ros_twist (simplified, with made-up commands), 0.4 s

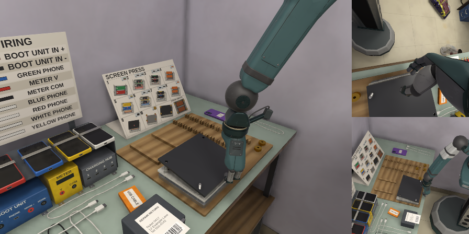R 399 264 122, 47 -39 -80, -57 56 -60, 45, tips 15 16 124, 24 77 125, 6 77 125. Base. Camera 82 735 563, 68 -57 -46, -63 -77 1

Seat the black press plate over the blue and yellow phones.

twist: {linear: {x: 0.032, y: -0.010, z: -0.009}, angular: {x: -0.12, y: 0.09, z: 1.33}}
gripper: {position: 0.046}
thumb: {thumb_x: 0.000, thumb_y: 0.000, thumb_z: 0.000}
index: {index_x: 0.000, index_y: 0.000, index_z: 0.000}
middle: {middle_x: 0.000, middle_y: 0.000, middle_z: 0.000}
cmd_vel: {linear: {x: 0.000, y: 0.000}, angular: {z: 0.000}}
